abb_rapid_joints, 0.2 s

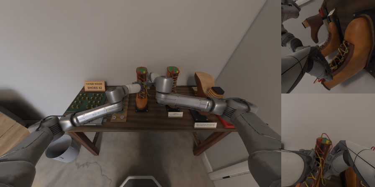R joints 57 44 -64 118 10 -73 98, 691 -52 203, 39 30 -87, 92 -11 38, 5, tips 17 35 122, 18 66 124, 7 47 80, -11 44 72. L joints 43 40 -58 109 -5 -29 -20, 711 25 192, 98 -8 -21, 9 100 1, 0, tips 18 -44 124, 19 -58 125, 7 -48 69, -11 -46 61. Torso joints 665. Base. Head 0 42. Camera 140 0 610, 74 0 -67, 0 -100 0
T_ROB_R: MoveAbsJ [56.9,43.8,-64.5,117.6,10.1,-73.3,97.9], vmax, fine, tool0;
T_ROB_R: g_MoveTo 5.4;
T_ROB_R: Set_thumb [17.1,35.0,122.1];
T_ROB_R: Set_index [18.5,66.3,123.8];
T_ROB_R: Set_middle [7.1,46.9,80.1];
T_ROB_R: Set_ring [-10.7,43.7,71.6];
T_ROB_L: MoveAbsJ [42.7,39.9,-57.6,109.1,-4.8,-28.7,-20.1], vmax, fine, tool0;
T_ROB_L: g_MoveTo 0.0;
T_ROB_L: Set_thumb [18.5,-44.2,123.6];
T_ROB_L: Set_index [19.5,-57.9,124.7];
T_ROB_L: Set_middle [6.9,-47.9,68.9];
T_ROB_L: Set_ring [-10.6,-46.2,60.9];
Set_torso [664.7];
Set_base [0.0,0.0,0.0];
Set_head [0.0,42.0];

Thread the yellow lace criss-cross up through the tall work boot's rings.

T_ROB_R: MoveAbsJ [50.1,38.1,-61.6,115.4,-2.0,-77.9,111.7], vmax, fine, tool0;
T_ROB_R: Set_thumb [17.6,35.1,122.1];
T_ROB_R: Set_index [18.0,66.1,123.7];
T_ROB_R: Set_middle [7.0,47.1,80.1];
T_ROB_R: Set_ring [-10.8,44.2,70.9];
T_ROB_L: MoveAbsJ [42.5,39.8,-57.6,109.0,-4.9,-28.6,-20.1], vmax, fine, tool0;
T_ROB_L: g_MoveTo 0.4;
T_ROB_L: Set_thumb [19.4,-52.3,120.4];
T_ROB_L: Set_index [20.8,-49.9,120.7];
T_ROB_L: Set_middle [6.9,-47.9,68.8];
T_ROB_L: Set_ring [-10.6,-46.2,60.8];
Set_torso [665.7];
Set_base [-0.1,0.0,0.0];
